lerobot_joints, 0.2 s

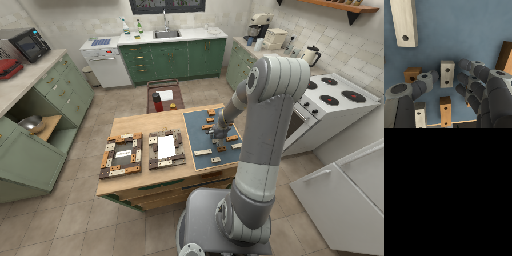R joints 5 31 5 122 -8 24 -18, 537 3 44, 11 3 -99, 97 23 12, 38, tips 0 -32 176, 30 30 178, 0 30 178, -30 29 178. Torso joints 831. Base. Camera 17 160 815, 63 3 -78, 4 -100 0
{"j1.pos": 4.9, "j2.pos": 30.6, "j3.pos": 4.9, "j4.pos": 122.4, "j5.pos": -8.2, "j6.pos": 23.9, "j7.pos": -18.0, "grip.pos": 25, "thumb_x.pos": 0.0, "thumb_y.pos": -32.0, "thumb_z.pos": 176.2, "index_x.pos": 30.3, "index_y.pos": 29.7, "index_z.pos": 178.2, "middle_x.pos": 0.0, "middle_y.pos": 29.8, "middle_z.pos": 178.3, "ring_x.pos": -30.3, "ring_y.pos": 29.2, "ring_z.pos": 178.4, "t1.pos": 831.2, "forward.pos": 0.0, "left.pos": 0.0, "turn_left.pos": 0.0}

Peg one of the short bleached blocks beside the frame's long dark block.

{"j1.pos": 4.7, "j2.pos": 31.5, "j3.pos": 4.7, "j4.pos": 122.4, "j5.pos": -8.0, "j6.pos": 22.6, "j7.pos": -17.6, "grip.pos": 18, "thumb_x.pos": 0.0, "thumb_y.pos": -26.0, "thumb_z.pos": 176.2, "index_x.pos": 30.3, "index_y.pos": 24.7, "index_z.pos": 178.2, "middle_x.pos": 0.0, "middle_y.pos": 23.8, "middle_z.pos": 178.3, "ring_x.pos": -30.3, "ring_y.pos": 23.2, "ring_z.pos": 178.4, "t1.pos": 831.3, "forward.pos": 0.0, "left.pos": 0.0, "turn_left.pos": 0.0}
